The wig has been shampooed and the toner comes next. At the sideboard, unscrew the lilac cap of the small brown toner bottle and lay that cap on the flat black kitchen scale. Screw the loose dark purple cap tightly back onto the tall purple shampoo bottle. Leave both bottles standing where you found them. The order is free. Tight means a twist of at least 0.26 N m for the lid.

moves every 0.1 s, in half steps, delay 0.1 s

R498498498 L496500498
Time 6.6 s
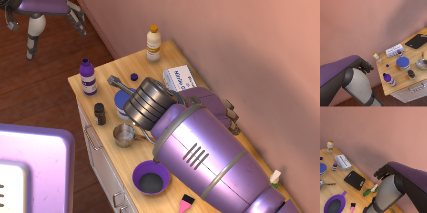C554 R528755406500600500579500561168t526482716i537682718m507683719r478684713l451681680e573696288 L419778515500600500421500438168t526518716i537318718m507317719r478316713l451319680e309785462

hold
R498498498 Li502500500m501500500r500518502l500504502
Li503500500m502500500r501572489l503539511
Li504500500m503500500r503601448l510593492
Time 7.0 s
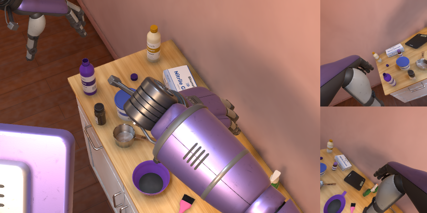C554 R528755406500600500579500561168t526481716i537682718m507683719r478684713l451681680e573696288 L420778515500600500421500438168t526518716i539318718m508317719r478350713l452334686e309785462

Lm503500500r504581408l512602442
Lr504534428l508560421
Lr501506469l502513443
Lr500501495l501499481
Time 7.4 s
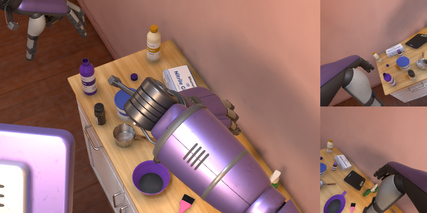C554 R528755406500600500579500561168t526481716i537682718m507683719r478684713l451681680e573696288 L419778515500600500421500438168t526519716i541318718m511317719r483431623l462434613e309785462

Lr500500496l501500496
Lr500500496l501500497
Ri501500500m501500500r500482502l500496502 Lr500500496
Ri503500500m502500500r501428488l503461511 Lr500500497l500499498
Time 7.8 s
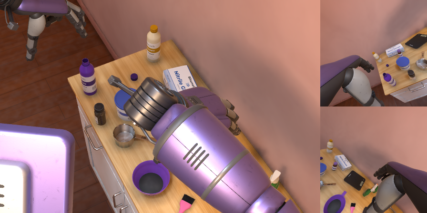C554 R528755406500600500579500561168t526482716i537682718m507683719r478678714l451679681e573696288 L420778515500600500421500438168t526519716i541318718m511317719r483431619l463433607e309785462

Ri504500500m503500500r503399448l510407492 Lr500499498l500499498
Rm503500500r504419408l513398442 Lr500499498l500499498
Rr504466429l508440421 Lr500499498
Rl502487443 Lr500499499
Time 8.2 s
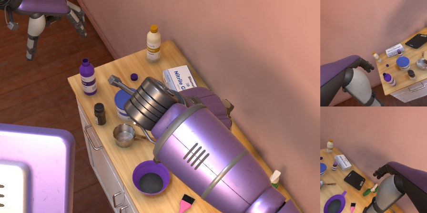C554 R528754406500600500579500561168t526481716i541682718m511683719r482569627l463565629e573696288 L420778515500600500421500438168t526519716i541318718m511317719r483430616l463432604e309785462

Rl500501480
Rt500501500i500498501m500499500r500501493l501502492 Lt500499500i500502500m500501500
R494502505504498504500t500509502i500488501m500491500r500501493 L510500499500496500500t500491502i500512501m500509500
R487506513511496511500t500514502i500486501m500488500l500501497 L526504504500488500500t500486502i500515501m500512500
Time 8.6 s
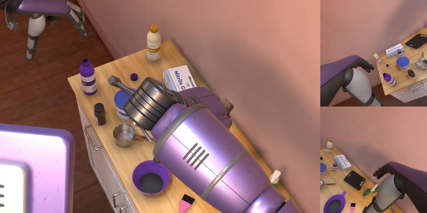C554 R527755407499600501579500562168t526484717i541677720m511680719r483570617l463568605e573697288 L420778515500600500422500437168t526517717i541324719m511320719r483430616l463432604e309784462

R484514524518494516500t500513501i501489500m500488500 L545508510500482500500t500487501i500513500m500512500
R485516530522492520500i501490499m500488500 L555510511502480498500i500511500m500512500
R481518532524492522500i500489500m500488500 L557512513504478498500i500511500m500512500
R481516530524494522500i500489500m500488500 L549510512504478496500i500512500m500512500e514448525
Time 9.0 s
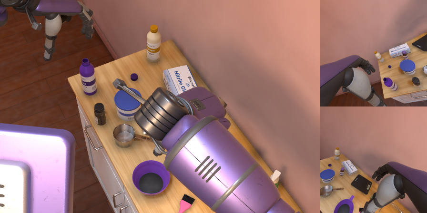C554 R523758414486598514575501566136t526499719i542659719m511663719r483570616l462568605e579707284 L432781518497600498432497426136t526502719i541342720m511338719r483430616l463432604e310771468

R484512524522494518500t500504498i500488500m500488500 L539508510503482494500t500496498i500511500m500512500e522468520
R486512521518494516500t500510500i500489500m500488500 L537506511503484490500t500490500i500512500m500512500e530488517
R486512521518496516500t500512500i500488500m500488500 L537508509503484492500t500488500i500512500m500512500e544510520
R486512521518496516500t500512500i500489500m500488500 L537508509503486494500t500488500i500512500m500512500
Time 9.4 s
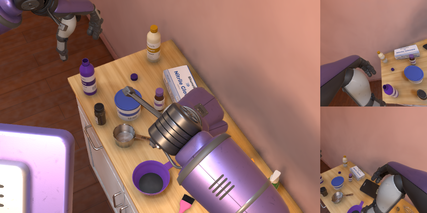C554 R519761420473593526572501570112t526507718i541644720m511646719r483570616l462568605e584718281 L441783521498600499444498417111t526493718i541358719m511354719r483430616l463432604e314764472

R484516528520494520500t500511500i500495500m500495500 L549514510504482496500t500489500i500512500m500512500
R479522538526492526500t500511500i500497500m500495500 L564522516504476496500t500489500i500512500m500512500
R474532547531490533500t500511500 L578534519502470498500t500489500i500512500m500512500
R471536555536490539500t500502500i500497500l501500499 L586544518502466498500t500489500i500512500m500512500
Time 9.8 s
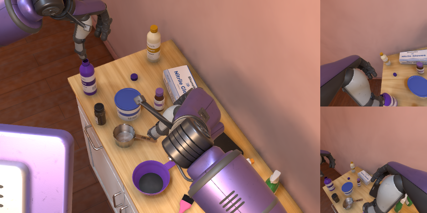C554 R513765430456581538567502575090t526522718i541638720m511638719r483570616l462568605e588735277 L454788524499600498460498408080t526479718i541374720m511370719r483430616l463432604e333774477

R469536559538490543500t501512499i499492499m500492498r500501496l501501496 L590550518504462500500t500489500i500505500m500512500
R465540559536488545500t500502500i500499500m500499500r500500499l501500500 L586556518504462500500t500489500i500505500m500505500
R467540559536490545500t500512499i500497499m500496499r500500498l500500498 L584560518504464500500t500488500m500504500
R469538559536492543500t499498500i501505500m500504501r500500502l500500502 L578566519506464499500t500488500
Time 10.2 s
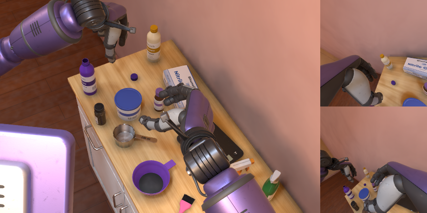C554 R505771444430553548557502582079t527529717i541633719m511634719r483570614l463568603e587766274 L473800529499600498488497401057t526464718i541382720m511380719r483430616l463432604e361783478

R471536551532494539500 L568568514506468499500t500499500m500501500
R479526538525498530500i500504501 L545570508506480497500t500492499i500504499m500505499r500500497l501499498
R488516523516502521500 L520568502506492497500t500495500i501500500m500501500r500499500l501500500e525532486
R491506509 L504556498t500493499i500502499m500503499r500500499l500500499e505526488
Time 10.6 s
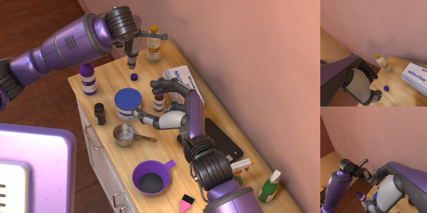C554 R499776453417527549551500586084t526527717i542638720m511637719r483570616l463569604e580784275 L483815532499600499505499400044t527455717i541385719m511384719r483430614l463431603e374790476

R494502501502506504500 L498538498t501487497i499505499m500505498r500499495l500499496e501520490
L498518498t499500500i500498500m500498500r500500501l500500501
R498500498 Lt499504501
L498498498
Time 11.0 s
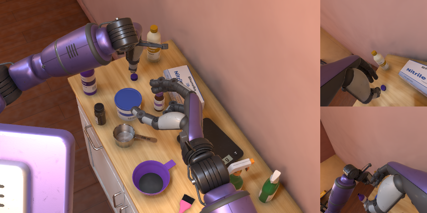C554 R499776454418525552553500585085t526527717i541637720m511637719r483570616l463569604e578788275 L484821532500600500505500400042t526452717i541384719m511383718r483430615l463432604e372792475

hold
hold
hold
R494498497 L498498498
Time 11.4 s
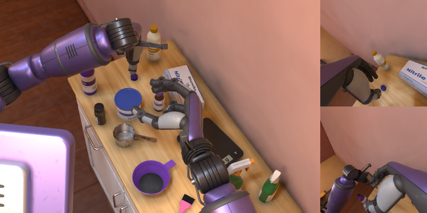C554 R499776454418525552554500584085t526527717i541637720m511637719r483570616l463569604e578788275 L483821532500600500505500400045t526453717i541383719m511382719r483430616l463432604e372792475

R491498495 L498496496
R491498495
hold
hold
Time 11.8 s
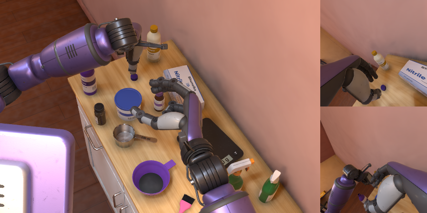C554 R499776453418526552554500584085t526527717i541637720m511637719r483570616l463569604e578789275 L483820532500600500505500400045t526453717i541383719m511382719r483429616l463432604e372792475

L498512502500492500500
L501528506498486500500
L502550504498488500500
L500562502500492500500
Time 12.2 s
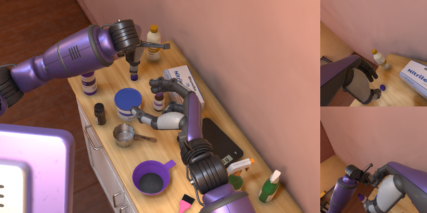C554 R499776454418525552554500584085t526527717i541637720m511637719r483570616l463569604e578789275 L484826533500600499512499401045t526453717i541383719m511382719r483429616l463432604e374795473

L498558500502496500500
L498544498
L498530498
L498522498e514506497
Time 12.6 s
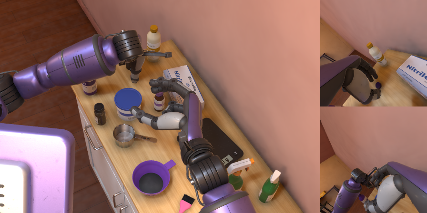C554 R499776454418525552554500584085t526527717i541637720m511637719r483570616l463569604e578788275 L484837533500600499514499401045t526453717i541383719m511382719r483429616l463432604e373799471

L498510498
hold
L498496498
hold
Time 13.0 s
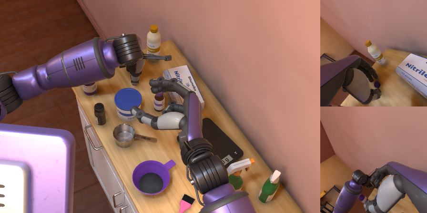C554 R499776453418525552554500584085t526527717i541637720m511637719r483570616l463569604e578789275 L484839533500600500514500401045t526453717i541383719m511382719r483430616l463432604e372799471

hold
L498504498
L498506498
L498508498
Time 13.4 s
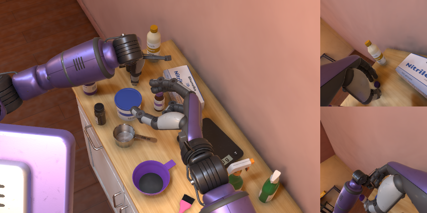C554 R499776453418525552554500584085t526527717i541637720m511637719r483570616l463569604e578789275 L484840533500600500514500401045t526453717i541383719m511382719r483430616l463432604e372800471

L498506500
L498506498
L498506498
R498498498 L498498498
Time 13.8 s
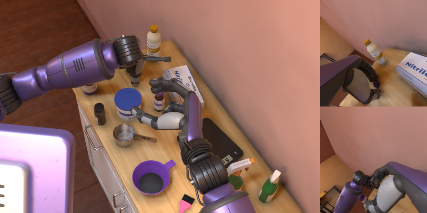C554 R499776453418525552554500584085t526527717i541637720m511637719r483570616l463569604e578789275 L484841533500600500514500401044t526453717i541383719m511382719r483429616l463432604e371800471

R500498498
hold
hold
hold
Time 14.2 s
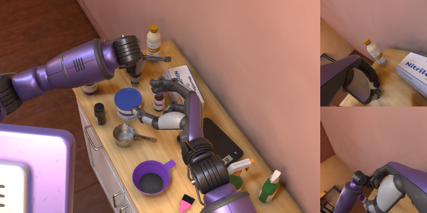C554 R499775453418525552554500584085t526527717i541637720m511637719r483570616l463569604e579788275 L484841533500600500514500401045t526453717i541383719m511382719r483429616l463432604e372800471

hold
Lt500498500i500501500m500501500
Lt500495500i500504500m500504500
hold
